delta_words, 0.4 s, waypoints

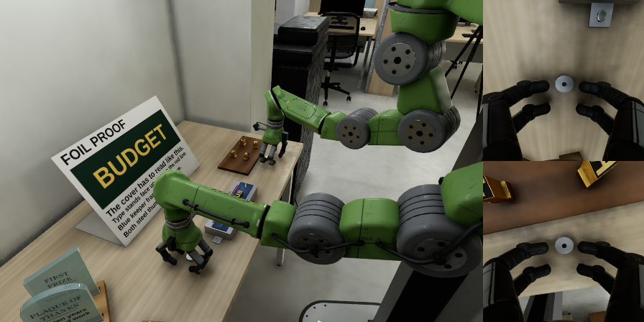R 116 653 944, 0 100 0, 54 0 84, 37, tips 18 -27 131, 18 26 131, -18 27 131, -18 -27 131. L -149 653 475, 0 100 0, 92 0 -40, 38, tips 18 27 131, 18 -26 131, -18 -26 131, -18 26 131. Base. Camera 1478, -1 57 82, 100 1 0

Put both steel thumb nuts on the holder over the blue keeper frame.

R down 6 tipaway 0 open 1t500500500i500500500m500500500r500500500 L down 7 tipaway 0t500500500i500500500m500500500r500500500 B500500500
